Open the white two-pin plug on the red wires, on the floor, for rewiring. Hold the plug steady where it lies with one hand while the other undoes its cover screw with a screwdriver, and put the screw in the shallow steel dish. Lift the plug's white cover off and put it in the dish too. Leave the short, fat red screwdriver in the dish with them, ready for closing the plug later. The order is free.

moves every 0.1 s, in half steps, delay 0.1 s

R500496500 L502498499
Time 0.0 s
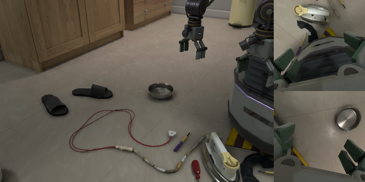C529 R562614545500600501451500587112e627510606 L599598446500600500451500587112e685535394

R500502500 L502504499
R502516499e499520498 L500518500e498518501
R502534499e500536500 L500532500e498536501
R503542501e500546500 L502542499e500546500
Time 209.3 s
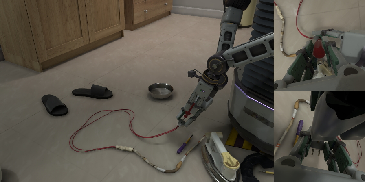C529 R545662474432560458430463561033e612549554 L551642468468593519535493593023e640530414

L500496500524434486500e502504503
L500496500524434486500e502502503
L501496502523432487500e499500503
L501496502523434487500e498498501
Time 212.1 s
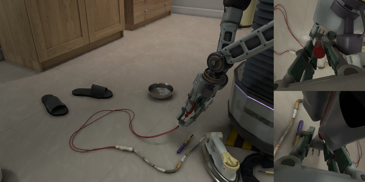C529 R545662474432560458430463562033e612549554 L552640468468593519594533498023e630519412

L501498502474574515500
L498498501479556512500e503506505
L497498499488536507500e511516503
L498500497495518503500
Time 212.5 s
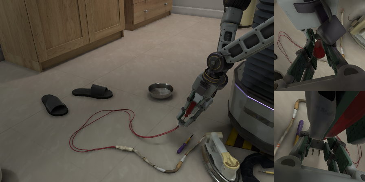C529 R545662474432560458430463562033e612549554 L552640468468593519578537449023e629518413

L499500498e509512504
L501500502
L503498501
L504496502
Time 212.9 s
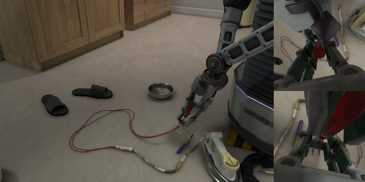C529 R545662474432560458430463562033e612549554 L551641468468593519570536439023e631520414

hold
L505498504
hold
hold
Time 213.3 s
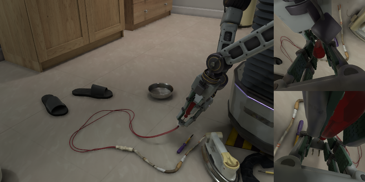C529 R545662474432560458430463562033e612549554 L551641468468593519570536439023e631520414

L500496500
L499496498
hold
L502498499501500502500
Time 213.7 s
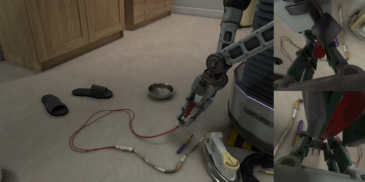C529 R545662474432560458430463562033e612549554 L551641469468593519570536439023e631520414

hold
hold
hold
L502496499512466493500
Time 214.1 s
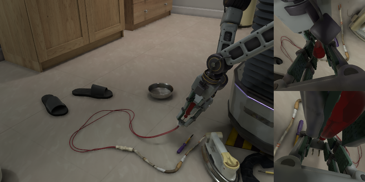C529 R545662474432560458430463562033e612549554 L551642468468593519570537439023e631521414

L502496499523434487500
L502498499528422484500
L500496500529418481500
L500496500529416481500e509512504
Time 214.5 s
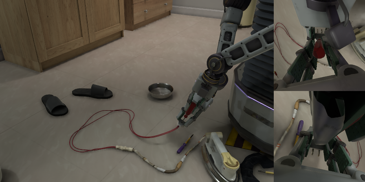C529 R545662474432560458430463562033e612549554 L551641468467593519587537468023e633523413

L502496499530418483500
L501498497530418483500
L502498499530416483500
L503496501528416484500e512512505
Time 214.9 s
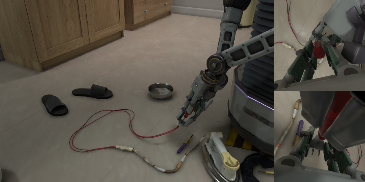C529 R545662474432560458430463561033e612549554 L551642468468593519589522540023e636526413

L503496501528418484500
L500496500529418481500
L503498501530416483500
L500496500530416483500e514514504
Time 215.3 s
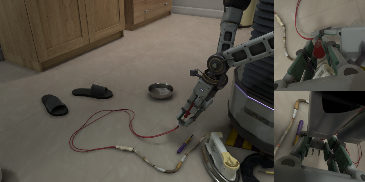C529 R545662474432560458430463562033e612549554 L551642468468593519549499587023e639529414

L500496500530418483500
L499496498530422483500
L500496500526428485500e506504503
L500496500524432486500e497496499
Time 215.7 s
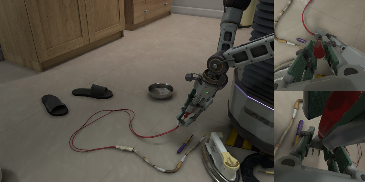C529 R545662474432560458430463562033e612549554 L551642468468593519489476597023e642532415

L500496500523432487500e498498501
L501496502523432487500e502500503
L503496501524434489500e500502500
L502494499518450492500
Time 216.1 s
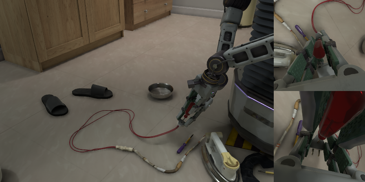C529 R545662474432560458430463562033e612549554 L551642468468593519441465573023e642532415

L503492498510476497500
L502488499500502500500
L501488502491522505500
L502492499484544509500
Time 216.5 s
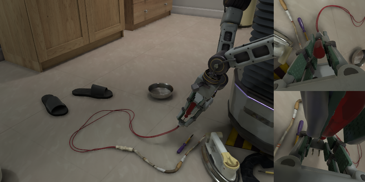C529 R546662474432560458430463562033e612549554 L552641468468593519426463556023e643532413

L503496498478568515500e482486492
L502498499473582518500
L500496500470584517500
L501496502470582517500
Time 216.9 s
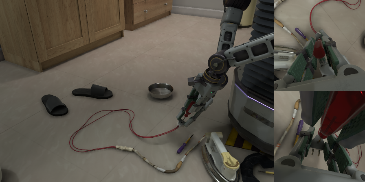C529 R545662474432560458430463562033e612549554 L552640468468593520463469587023e640529411

L503496501470582517500e481480499
L503496501471582519500
L501496497473584518500
L501496497472584516500
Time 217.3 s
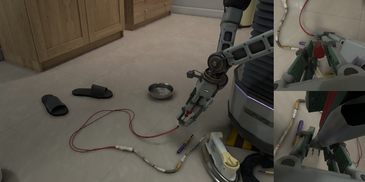C529 R545662474432560458430463562033e612549554 L552640468468593519525489596023e636526411

L500496500470582517500e481482506
L503496501471582519500
L503496501471582519500
L500496500472582516500
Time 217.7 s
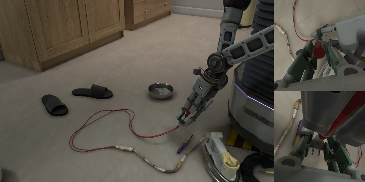C529 R545662474432560458430463562033e612549554 L552640468468593519576514563023e633522411

L500496500472582516500e484484512
L499496498472580516500
L503496501473580518500
L503496501473580518500
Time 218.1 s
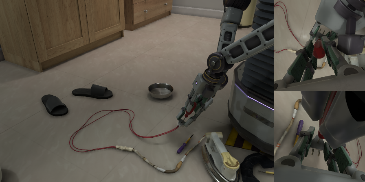C529 R545662474432560458430463562033e612549554 L552640468468593519595532504023e630519412

L502496499473578518500
L498496501477564513500
L497500499484546509500e506510506
L498500501491524505500e514518504
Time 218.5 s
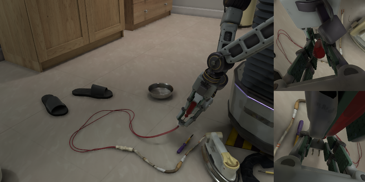C529 R545662474432560458430463562033e612549554 L551640468468593519577537448023e629517413

L502502499498508504500
Le510512501
hold
L503496501
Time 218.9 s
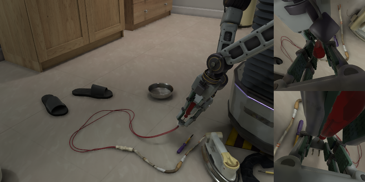C529 R545662474432560458430463562033e612549554 L551641468468593519570537439023e631520413

L504498502
L505498504
hold
hold
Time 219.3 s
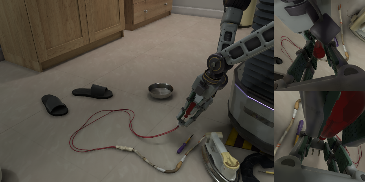C529 R545662474432560458430463562033e612549554 L552641468467593519570537439023e631520413

hold
L500496500
L499496498
hold
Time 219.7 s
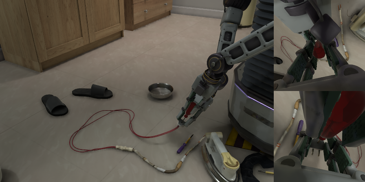C529 R545662474432560458430463562033e612549554 L551641468467593519570537439023e631520413

hold
L501498497512468493500
L500496500522434485500
L502496499527420482500
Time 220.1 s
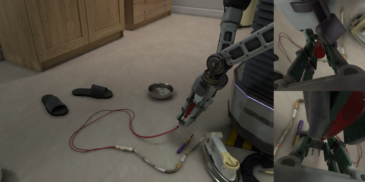C529 R545662474432560458430463561033e612549554 L551641468468593519580537454023e632521413

L502496499530418483500
L502498499530418483500
L500496500529416481500
L502496499530416483500
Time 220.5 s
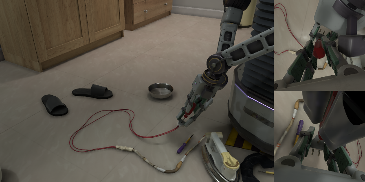C529 R545662474432560458430463561033e612549554 L551641468468593519594529516023e635525413

L501496497530418483500e512512500
L502496499530418483500
L501496502527416482500
L501496502527416482500
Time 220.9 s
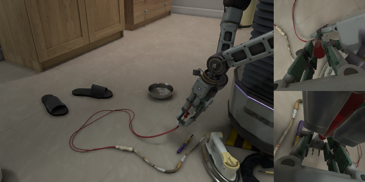C529 R545662474432560458430463561033e612549554 L551642468468593519568508573023e638527413

L502496499530418483500
L502496499529424486500e513512502
L500496500524430486500
L500496500523434487500e504506507
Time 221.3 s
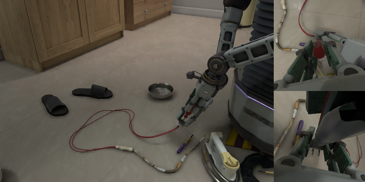C529 R545662474432560458430463562033e612549554 L552642468468593519515485598023e641531414

L501496502523434487500
L500496500524434486500e503504501
L500496500524434486500e497498499
L500496500524434489500e496498498
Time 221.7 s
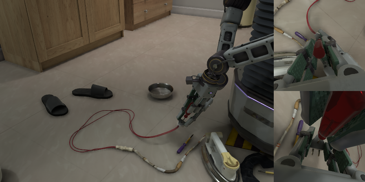C529 R545662474432560458430463562033e612549554 L551642468469593519465470589023e642532415

L501496502524432489500e500500500
L500496500523436487500
L501492502514458492500
L503490498506486499500
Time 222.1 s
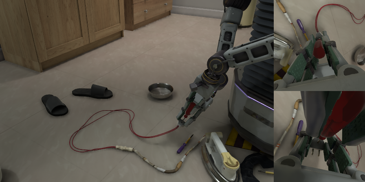C529 R545662474432560458430463562033e612549554 L552641468469593519426463557023e642532415

L502488499498512504500
L503492498491530508500
L501492502481554511500
L501496497474576515500e480482493
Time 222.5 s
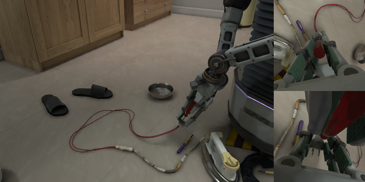C529 R545662474432560458430463562033e612549554 L552640468467593519432463563023e643532413

L502496499470584517500
L503498498471584519500
L503496501473582518500e480480498
L500496500472582516500
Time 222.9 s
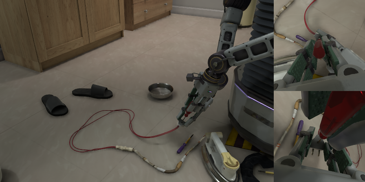C529 R545662474432560458430463562033e612549554 L552640468468593519492477597023e639529411

L500496500470582517500
L503496501470582517500
L502496499471584519500
L502496499473584518500e480482502
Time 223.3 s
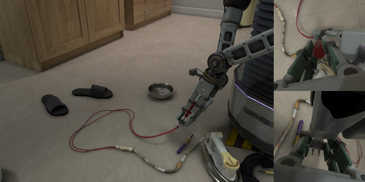C529 R545662474432560458430463562033e612549554 L552640468468593519552501585023e636525411

L501496502470582517500
L501496502470582517500
L501496502472582516500
L501496495473582518500
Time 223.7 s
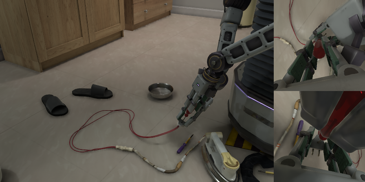C529 R545662474432560458430463562033e612549554 L552640468468593519590524537023e632521412

L502496499471584519500e485484506
L503498501471582519500
L498494501472580516500
L502498499476572514500
